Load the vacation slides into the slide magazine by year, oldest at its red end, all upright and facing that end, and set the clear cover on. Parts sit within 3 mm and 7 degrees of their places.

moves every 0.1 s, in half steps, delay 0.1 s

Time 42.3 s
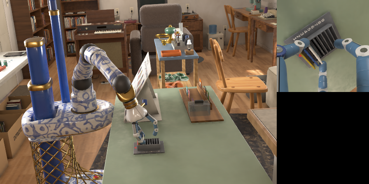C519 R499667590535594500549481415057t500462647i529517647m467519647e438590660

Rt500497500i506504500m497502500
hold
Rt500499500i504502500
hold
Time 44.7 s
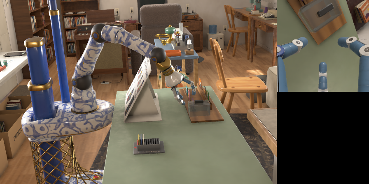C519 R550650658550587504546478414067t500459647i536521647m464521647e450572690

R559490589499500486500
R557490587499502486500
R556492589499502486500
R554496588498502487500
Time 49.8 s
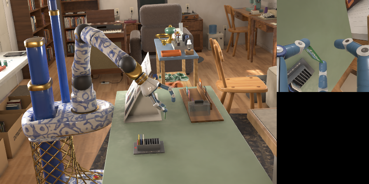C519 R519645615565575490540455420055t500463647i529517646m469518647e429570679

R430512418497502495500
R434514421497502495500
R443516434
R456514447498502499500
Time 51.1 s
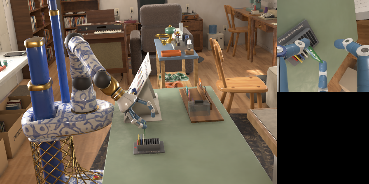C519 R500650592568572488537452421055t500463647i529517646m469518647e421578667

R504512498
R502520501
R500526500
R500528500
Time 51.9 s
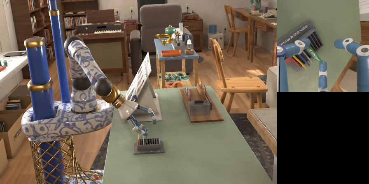C519 R501659593569572490538452421055t500463647i529517646m469518647e420581664

R499510502506500500500
R500510497510500501500
R501516490514500502500
R500522487517500501500
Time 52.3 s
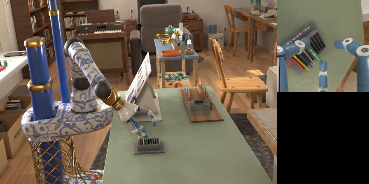C519 R500662592568573495538459417055t500463647i529517646m469519647e422584660

R502520488514500499500
R501516493508500499500
R500510497504500501500
hold
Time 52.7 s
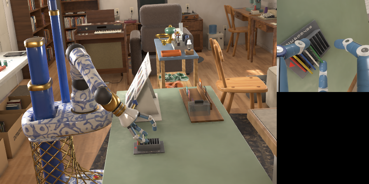C519 R500665590568573501538465414055t500463647i529517646m469519647e423589656

hold
hold
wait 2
R501498498
hold
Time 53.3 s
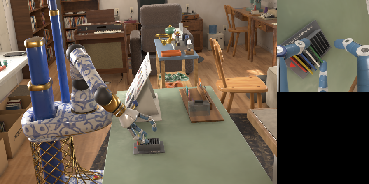C519 R501665590568573501538465414055t500463647i529517646m469519647e423589656

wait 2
Rt500501500m501499500
Rt500501500m501500500
Rt500499500i501501500m499501500
Rt500498500i502501500m498501500
Rt500497500i503502500m497501500
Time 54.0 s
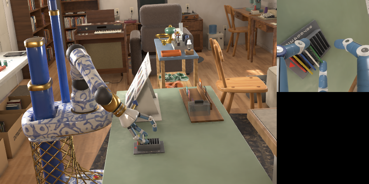C519 R501665590568573501538465414057t500462647i530517646m468519647e423589656

Rt500497500i503502500m497502500
Rt500497500i503502500m497502500
Rt500499500i503502501
hold
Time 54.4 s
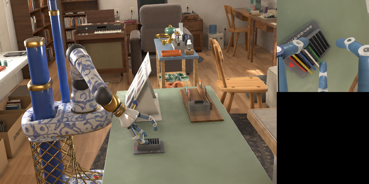C519 R501665590568573501538465414064t500459647i533519646m465521647e423589656

Ri502501501m499500500
R500490500
R500472500i501500500
R508460515502500501500
R525456539503500503500
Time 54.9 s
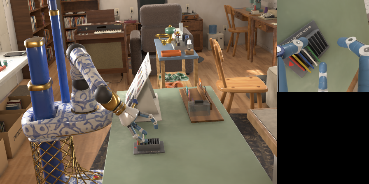C519 R501662590568573501538465414066t500459647i535520647m464521647e423588657

R541462563504500508500
R552476581507500514500
R559488589509500518500
R560492590509500521500
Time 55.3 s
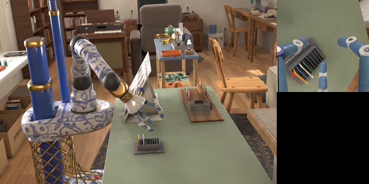C519 R509655603564577503540470413067t500459647i536520647m464521647e428580666

R559494591508498522500
R559494591508498525500
R559494591508498525500
R559496591506498524500
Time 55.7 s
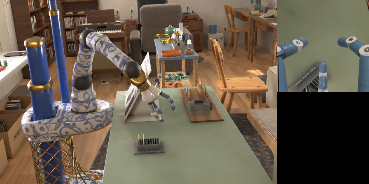C519 R522654623550586508544483412067t500459647i536520647m464521647e439575676

R556494595505498522500
R555494596505498519500
R549496597503498518500e535502530
R548496598501496514500
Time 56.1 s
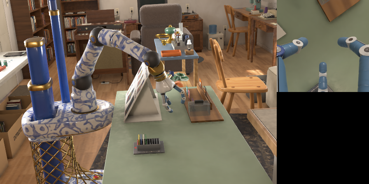C519 R536653647533593513547495412067t500459647i536520647m464521647e452575686

R543496599498498509500
R540498602496498505500
R537498602495498503500
R537496602494498500500
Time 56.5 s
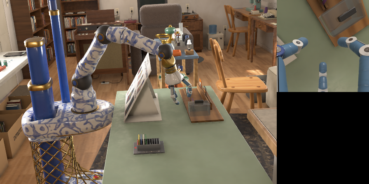C519 R544652666527596512549497413067t500459647i536520647m464521647e456574693

R536496603494500498500
R533496604494500498500
R533496604494500495500
R534496602492500494500
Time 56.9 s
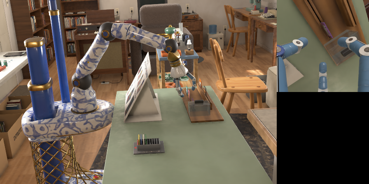C519 R553652692528596506549492413067t500459647i536520647m464521647e459572706

R533496604494500492500
R533500601495500493500
R529504590495500493500
R525508573
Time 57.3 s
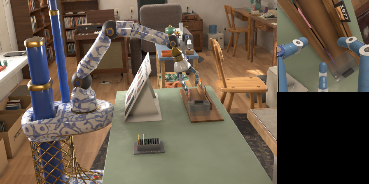C519 R560651711532595502548486414067t500459647i536520647m464521647e462572714

R518510557500500497500
R513510540
R508504525
R502502510
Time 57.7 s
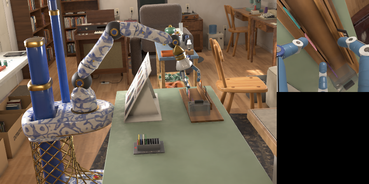C519 R565653724534594500548483414067t500459647i536520647m464521647e465574720

hold
hold
hold
R498522499
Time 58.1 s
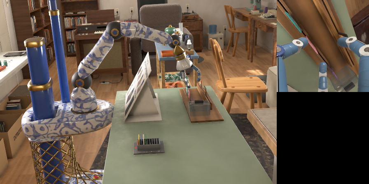C519 R565654726534594501548483414067t500459647i536520647m464521647e465574720

R496542499
R498544499
R501538498
R506528500
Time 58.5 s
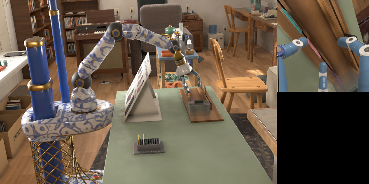C519 R565663725534594501548483414067t500459647i536520647m464521647e468576720

R506520500
R503510500
hold
hold
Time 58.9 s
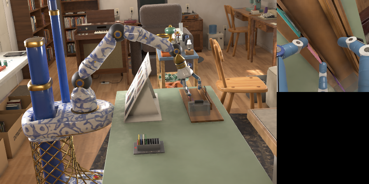C519 R566666725534594501548483414067t500459647i536520647m464521647e469577720

Rt500503500i497499500m503498500
Rt500504499i494497498m506496498
Rt500516496i480489494m520488494
Rt500503499i497498499m504498499
R500496500t500511497i490494497m512492496
R500482500t500508498i497498499m509492497
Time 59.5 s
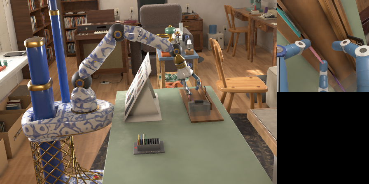C519 R566666726534594501548483414049t500464646i523514644m471519646e469577720

R498468496t500507499i497498500m507492498e488492490
R489458473t500504500i503501502m504492499
R481456445500498503500t500503500i505503502m501493499
R472468424502500504500t500503500i505503502m500494500
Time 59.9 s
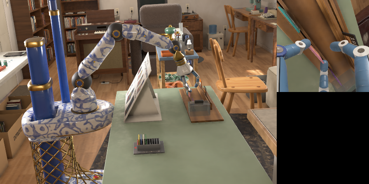C519 R565659723534594501548483414047t500464646i522512644m472519646e466575718

R468482408502500507500t500503500i504503501m500496500
R464490399501500508500t500502500i503502501
R464494399501500508500i503502500m501498499
R463494401501500508500
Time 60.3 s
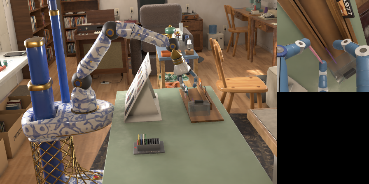C519 R556654701530596502549487414053t500463647i527516646m469518647e460572708

R464494399499500507500t500502499i502501500
R466494401498500509500m501498500
R465494402498502509500
R463494401498502509500t500501500m501499500
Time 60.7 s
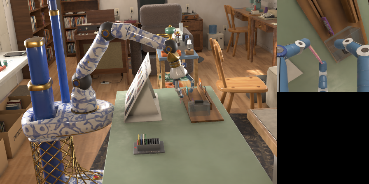C519 R549653682525597502550489414055t500463647i529517646m469518646e458572702

R463494401498500506500
R462494403496500505500
R459494403496500502500
R458494404494500500500
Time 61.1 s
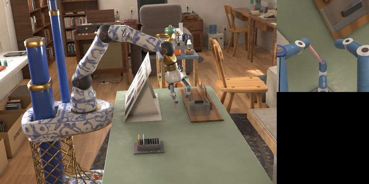C519 R539652657520598500550490414056t500463647i529517646m468519647e456574693

R456496406491500498500
R453496403491500495500
R454494406492500494500
R451494406492500494500
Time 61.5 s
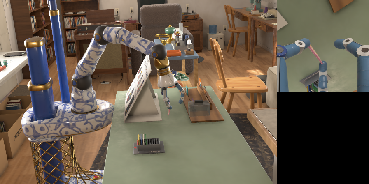C519 R530651638522597496550485415056t500463647i529517646m468519647e452574688

R449494408492498491500e466500466
R449494408490498487500e462500465
R448494407490500487500
R448498409493500489500
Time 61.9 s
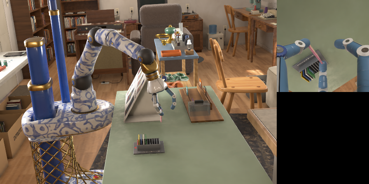C519 R518650615530595490549475417056t500463647i529517646m468519647e444575679

R450502413494500492500
R460508427495500493500
R468508442497500495500
R478508458
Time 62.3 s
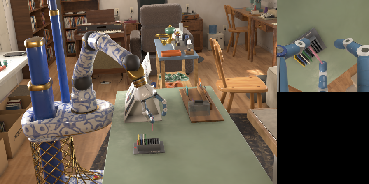C519 R509650599535593487548470418056t500463647i529517646m468519647e440578672

R485508472
R492504485
hold
hold
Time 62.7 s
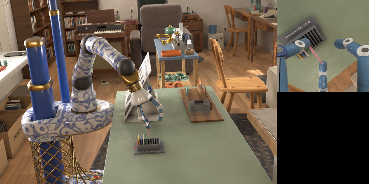C519 R505652592537592486548469418056t500463647i529517646m468519647e439581668

hold
R496512502500500497500
R493526502501498493500m502499500
R495528503
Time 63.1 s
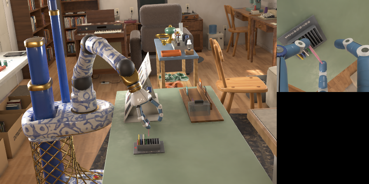C519 R504653592537592486547468418056t500463647i529517646m468519647e438581668

R497528500
R500524500
R500518500
R500512503
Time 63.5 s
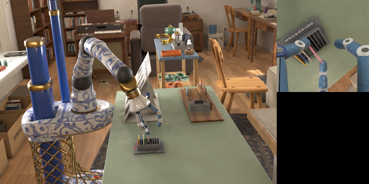C519 R504659592540591487547467418056t500463647i529517646m469519647e437582667

R500508506503500500500
R500506503506500500500
R500508494508500499500
R501516490513500500500
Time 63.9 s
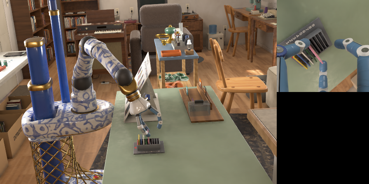C519 R504661593540591488547469418055t500463647i529517646m469519647e437583666

R499522489517500501500
R499522489516500500500
R499518492511500499500
hold
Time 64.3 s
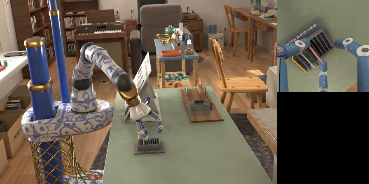C519 R504666591540592500547479414055t500463647i529517646m469519647e439592659

hold
hold
R500500500m500499500
Rt500501500m501500500
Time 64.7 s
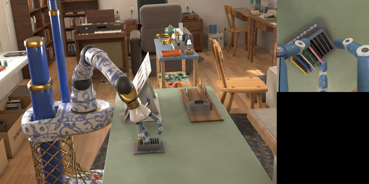C519 R504667590540592501547480414055t500463647i529517646m469519647e439592659

Rt500499500i501501500m499501500
Rt500498500i502501500m498501500
Rt500497500i503502500m497501500
Rt500496500i503502500m497501500
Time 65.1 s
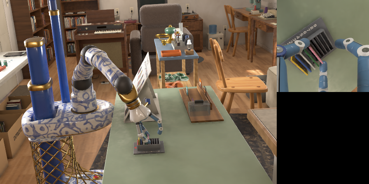C519 R504667590540592501547480414061t500460647i532519646m466521647e439592659

Ri504502501m497501500
hold
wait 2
R500490500i501501500
R500474500
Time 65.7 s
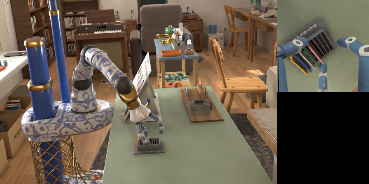C519 R504666590540592501547480414066t500459647i535520647m465521647e439592659

R508462512502500501500
R522458536502498504500
R535464561502498507500
R546474578504498508500
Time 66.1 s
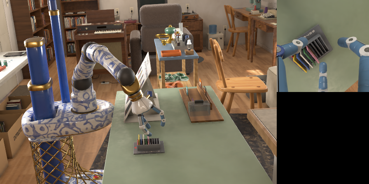C519 R507658596538592502548482414066t500459647i535521647m465521647e440589662

R550484587505500509500
R552490588508500509500
R552492591506498508500
R552494591506498508500
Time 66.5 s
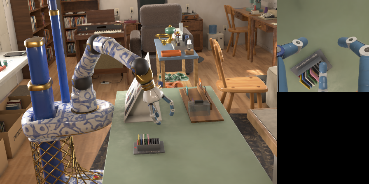C519 R518655615532595505549488414066t500459647i535521647m465521647e446582671

R551494592505498507500
R551494592505498504500
R548492592506500502500
R548490592e510486532
